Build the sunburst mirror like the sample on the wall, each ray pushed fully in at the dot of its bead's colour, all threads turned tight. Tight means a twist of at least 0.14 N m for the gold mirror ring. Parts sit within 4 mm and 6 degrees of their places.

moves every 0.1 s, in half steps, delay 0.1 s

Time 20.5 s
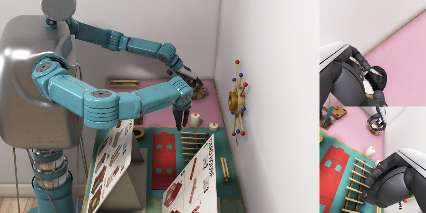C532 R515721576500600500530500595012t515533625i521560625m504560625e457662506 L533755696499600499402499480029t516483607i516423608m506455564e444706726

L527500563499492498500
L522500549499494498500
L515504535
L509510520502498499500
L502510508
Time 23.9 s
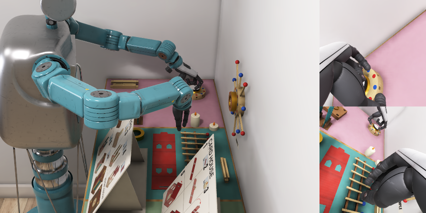C532 R515721575499600500530500595012t515533625i521560625m504560625e457662506 L528753689500600500401500489034t515487610i515419610m506456572e442708726

L456496403501516502500e506508485
L456494403499516503500m500500501
L455496406498516501500
L455494406500514500500
L455494406500514500500
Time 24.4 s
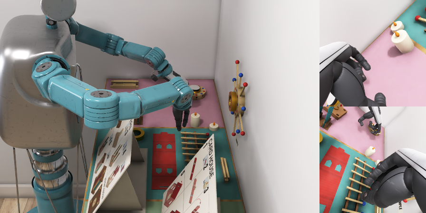C532 R515721576499600500530500595012t515533625i521560625m504560625e457662506 L515751661500600500400500504034t515487609i515419610m506456574e444712720

L454494404500516500500
L452496408501516502500e517508461
L447498411501514502500
L439500417498512501500
L431504424498510501500
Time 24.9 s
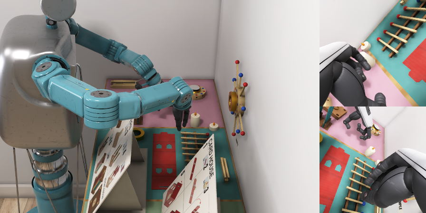C532 R515721575499600500530500595012t515533625i521560625m504560625e457662506 L502751640500600500401500516034t515487609i515419610m506456574e447716710

L426508436500508500500
L423510446
L428510460500502500500e493518479
L435512472
L446510480
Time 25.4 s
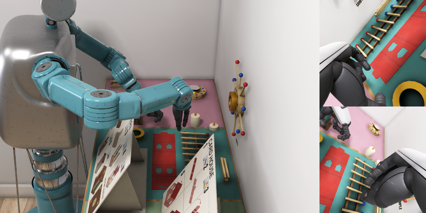C532 R515721575500600500530500595012t515533625i521560625m504560625e457662506 L483753627500600500402500520034t515487609i515419610m506456574e445721703

L454508482
L466506487
L475506491
L486502496
hold
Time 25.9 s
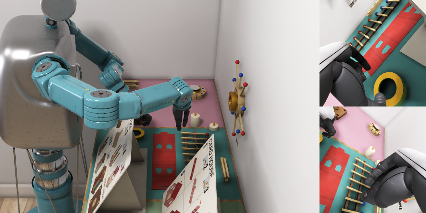C532 R515721575500600500530500595012t515533625i521560625m504560625e457662506 L474754624500600500402500520034t515487609i515419610m506456574e443725700

L500500500
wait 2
Lt501502503i500497505m500500504
Lt502508510i501489512m499498520
Lt500517514i503481513m498478542
Lt499521510i504483508m498445544
Lt501517504i505487502m499446529
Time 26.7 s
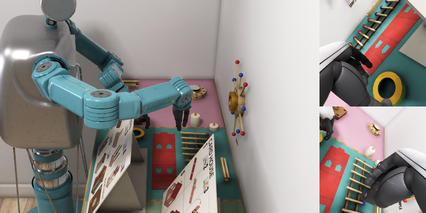C532 R515721575500600500530500595012t515533625i521560625m504560625e457662506 L474754624500600500402500520070t516503623i517400624m504436616e443725700

Lt500509500i504494500m500459509
Lt499503499m500481500
hold
L500504500t499497501i500503501m500503500
L500516500t500492501i500505501
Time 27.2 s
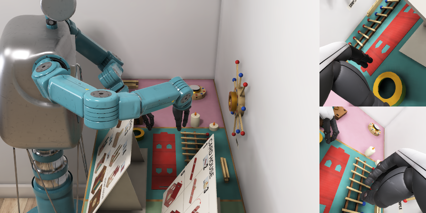C532 R515721575500600500530500595012t515533625i521560625m504560625e457662506 L474755624500600500402500520096t515511623i521395624m504395625e443725700

L498530501i500504501
L499536503i500506500m500505500
L499536503t500499500i500504500m500499500
L499532503t500490501i500507501m500503500
L498524501t500499500i500501500
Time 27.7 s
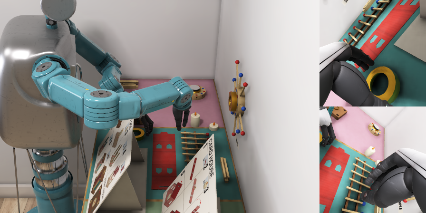C532 R515721576500600500530500595012t515533625i521560625m504560625e457662506 L474763624500600501402500520085t515502625i521403626m504400626e440727701

L500512500t500493501i500505501
Lt500504500i500499500m500502500
hold
hold
L500498500t500500499i500500499m500502499
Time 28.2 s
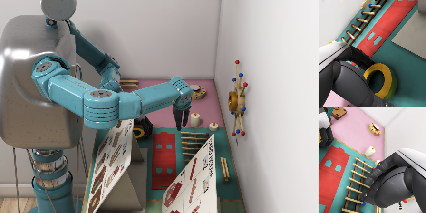C532 R515721576500600500530500595012t515533625i521560625m504560625e457662506 L474765624500600500402500520082t515502625i521405626m504404625e439728701

Lt500497500i500503500m500505500
Li500503500m500505500
Lt500496500i500504500m500505500
Lm500505500
Lt500497500i500503500m500505500
Lt500497500i500504500m500505500
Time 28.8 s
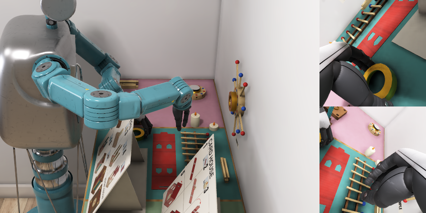C532 R515721576500600500530500595012t515533625i521560625m504560625e457662506 L474765624500600500402500520071t515497625i521410626m504412625e439728701

Lt500497500i500504500m500505500
Lt500497500i500504500m500505500
Lt500502500i500504500m499500500
Li500504500m500499500
L500496500t499500500i500499500m500501500
L503480501t500488500i500504500m500504500e513488502
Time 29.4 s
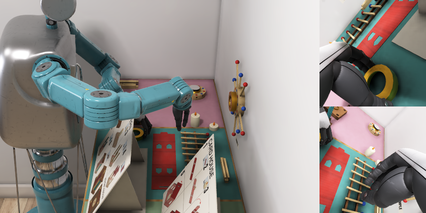C532 R515721576500600500530500595012t515533625i521560625m504560625e457662506 L474764624500600500402500520067t515497625i521415626m504415625e439728701

L508464502t501477499i500510499m500508499
L532458508t501472497i500517498m500510498
L559460516500498500500t501475497
L582470526501496502500t501473497i499519498m501512498
L592478532500492500500
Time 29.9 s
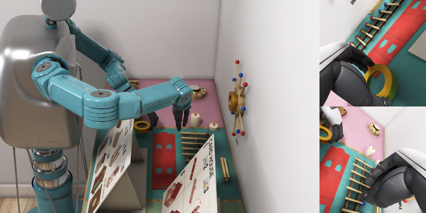C532 R515721575500600500530500595012t515533625i521560625m504560625e457662506 L485755628499600501402499519062t515493625i521416625m504417625e445722702

L594482542500486500500i499518498e521470514
L588484552500480500500m500511498e518472515
L571488564499472498500e510480518
L554494569499466498500
L541498571500464500500
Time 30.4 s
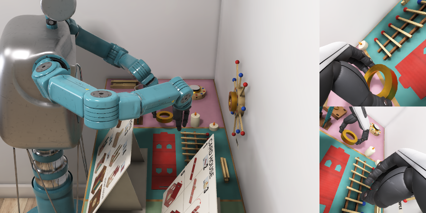C532 R515721576500600500530500595012t515533625i521560625m504560625e457662506 L506752642499600500400499498062t515493625i521416625m504417625e449716706

L536498569500462500500
L533498569502462499500
L531498570502462499500
L531498570500464500500
L531498570499464498500
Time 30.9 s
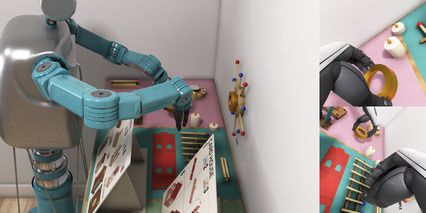C532 R515721575500600500530500595012t515533625i521560625m504560625e457662506 L515751660499600499407499464062t515493625i521416625m504417625e448715709

L531500570502462499500e505488509
L533500569502462499500
L533498569500464500500
L531498570500464500500
L531498570502464499500
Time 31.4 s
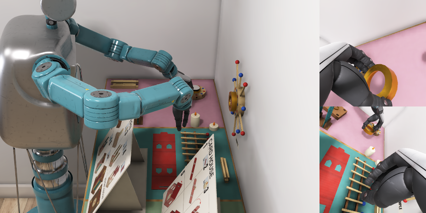C532 R515721576500600500530500595012t515533625i521560625m504560625e457662506 L524751679499600499424499434062t515493625i521416625m504417625e450712710

L533498569502462499500
L533498569500462500500
L532498567500464500500
L531498565502466499500
L528498560502468499500
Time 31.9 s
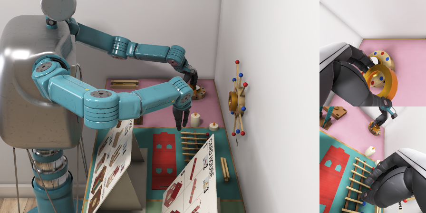C532 R515721576500600500530500595012t515533625i521560625m504560625e457662506 L533750697499600499451499413062t515493625i521416625m504417625e454707707

L525498555501470497500
L523498547499474498500
L519500540500480500500
L515500531502484499500
L510508522502488499500
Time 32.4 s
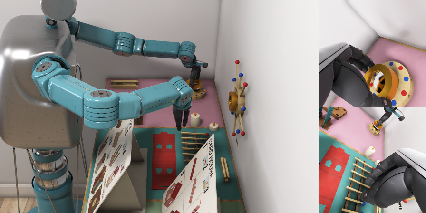C532 R515721575500600500530500595012t515533625i521560625m504560625e457662506 L538750709500600499471499404062t515493625i521416625m504417625e459700701

L504516511
L502512504500498500500
hold
hold
hold
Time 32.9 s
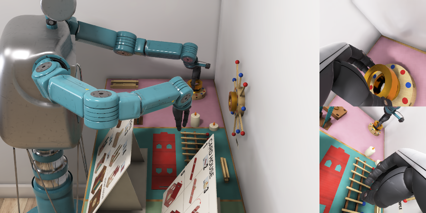C532 R515721575500600500530500595012t515533625i521560625m504560625e457662506 L539752710500600499474499403062t515493625i521416625m504417625e460699699

L501506502
L501518502
L501526502
L499528503
L501522502
L500514500
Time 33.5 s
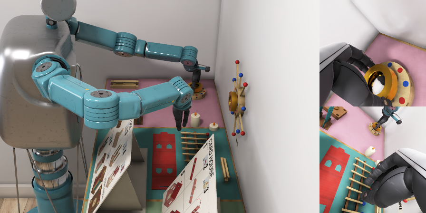C532 R515721576500600500530500595012t515533625i521560625m504560625e457662506 L539758711500600499474499403062t515494625i521416625m504417625e460700696

hold
L500508500500500500500
L500506500500524500500
L503506501500566500500
L500506500498596501500
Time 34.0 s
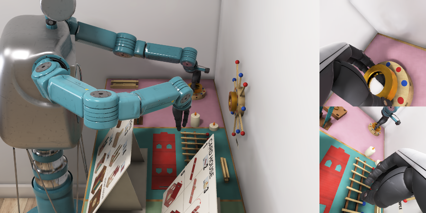C532 R515721575500600500530500595012t515533625i521560625m504560625e457662506 L540758711500600500462500408062t514494625i521416625m503417625e456705704

L500506500498606501500
L499506498498608501500
L499506498500610500500
L499506498500610500500
L497504499498608501500
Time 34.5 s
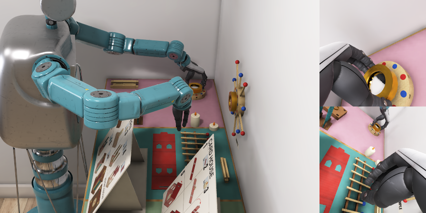C532 R515721575500600500530500595012t515533625i521560625m504560625e457662506 L540758711499600500402499479062t514494625i521417625m504418625e445708723

L497504499498608501500
L498504501496604502500
L497504499497584499500
L497504499499546498500
hold
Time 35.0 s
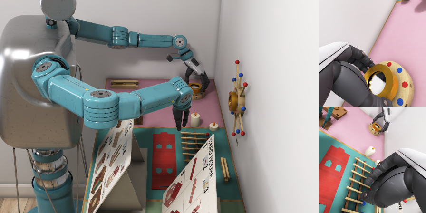C532 R515721575500600500530500595012t515533625i521560625m504560625e457662506 L540758710500600500420500560062t515494625i521417625m504418625e453699717

hold
hold
L496500502t501486500i500509500m501505500
L495498503t500499500i500500501m500501500
Lt500501500i500499500m500499500
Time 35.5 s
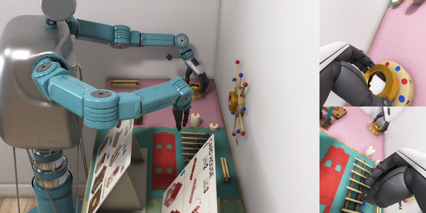C532 R515721576499600500530500595012t515533625i521560625m504560625e457662506 L539758711499600500421499562064t515495625i521415626m504417625e453699717

L498500501500496500500t500502500i500499500m500499500
L501500502500470500500t500502500i500499500m500498500
L498500501500442500500t500502500i500498500m500498500
L497500499500428500500t500504500i500494500m500493500
L499500498500422500500t500503500i500494499m500493500e470528516
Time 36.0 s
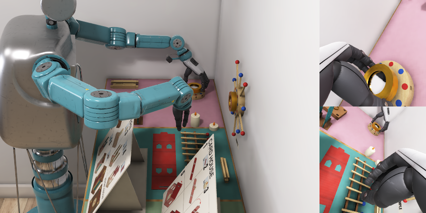C532 R515721576500600500530500595012t515533625i521560625m504560625e457662506 L539758711499600501405499531071t515498625i521411626m504413625e446705724

L502500499500416500500t501500500
L502500499500408500500t500498500i500499500m500498500
L502500499499400498500
L500500500499394498500
L501500502500392500500
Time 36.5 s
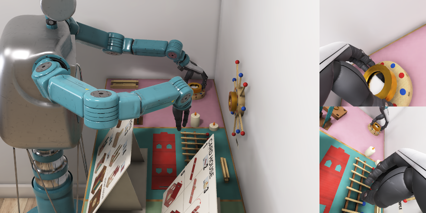C532 R515721576500600500530500595012t515533625i521560625m504560625e457662506 L539758711499600499414499448075t515498625i521408626m504408625e447710718

L503498501501400502500
L500500500503412501500
L499500498503422501500
L499500498501446502500
hold
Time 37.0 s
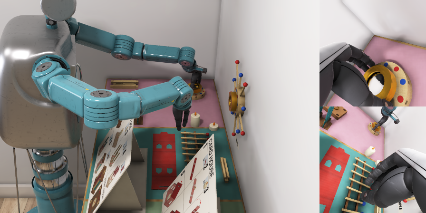C532 R515721575500600500530500595012t515533625i521560625m504560625e457662506 L539758711500600499472499404075t515498625i521408626m504408625e460702696

L498500501500496500500
hold
hold
Lm500501500
L499500498t500496500i500504500m500505500
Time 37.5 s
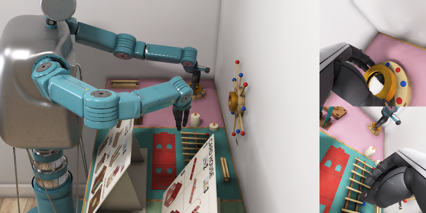C532 R515721575500600500530500595012t515533625i521560625m504560625e457662506 L539758711500600499474499403075t515498625i521408626m504408625e460701696

L496498497503500501500
Lt500496500i500504500m500505500
Lt500496500i500504500m500505500
L500500500500530500500t500496500i500499500m501500500
L500500500498574501500t500501500m500499500
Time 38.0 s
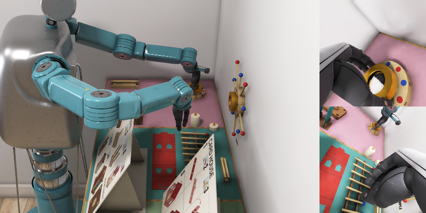C532 R515721575499600500530500595012t515533625i521560625m504560625e457662506 L539757710500600500466500406066t515494625i521412626m504414625e458704699

L496502502498600501500t500493500i500504500m500502500
L496506502500608500500t500483499i499512500m500507499
L500510500500608500500t501473497i499518499m500510499
L500512500498608501500t501474497
L498512501498608501500t501473496i500518498m501511498
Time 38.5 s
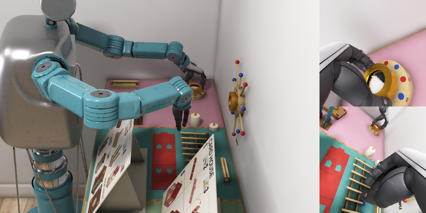C532 R515721575500600500530500595012t515533625i521560625m504560625e457662506 L539758710499600501404500473063t515491624i521413626m503414625e445711720

L498512501498608501500
L499512503498608501500
L499512503498606501500
L498512501499576498500
L497510499499536498500
